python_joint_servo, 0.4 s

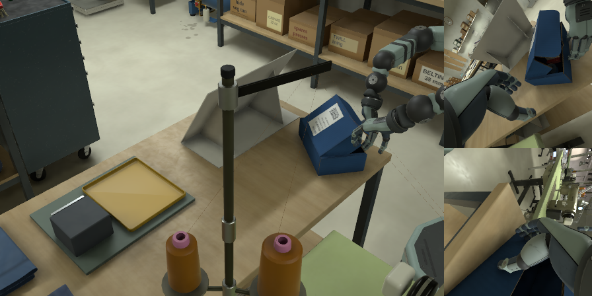R joints 82 16 94 73 49 -6 -165, 574 48 856, 55 13 -82, -44 89 -15, 66, tips 12 0 104, 18 78 106, 3 79 105, -11 80 102. L joints 141 38 21 96 13 -18 -58, 583 255 993, 6 -2 -100, -85 52 -6, 53, tips 13 -7 105, 18 -72 105, 3 -72 105, -11 -73 102. Torso joints 696. Base. Camera 864 1352 1808, 10 -78 -61, -99 -12 -1
right.servo_j([1.424, 0.284, 1.635, 1.270, 0.861, -0.102, -2.878])
right.gripper.move(0.066)
right.move_thumb(0.012, 0.000, 0.104)
right.move_index(0.018, 0.078, 0.106)
right.move_middle(0.003, 0.079, 0.105)
right.move_ring(-0.011, 0.080, 0.102)
left.servo_j([2.469, 0.667, 0.360, 1.671, 0.234, -0.308, -1.012])
left.gripper.move(0.053)
left.move_thumb(0.013, -0.007, 0.105)
left.move_index(0.018, -0.072, 0.105)
left.move_middle(0.003, -0.072, 0.105)
left.move_ring(-0.011, -0.073, 0.102)
torso.move(0.696)
base.move(0.000, 0.000, 0.000)

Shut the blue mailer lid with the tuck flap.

right.servo_j([1.429, 0.311, 1.627, 1.317, 0.854, -0.094, -2.858])
right.move_index(0.018, 0.077, 0.106)
right.move_middle(0.003, 0.078, 0.105)
right.move_ring(-0.011, 0.079, 0.102)
left.servo_j([2.469, 0.666, 0.361, 1.674, 0.234, -0.305, -1.010])
left.move_thumb(0.013, -0.006, 0.105)
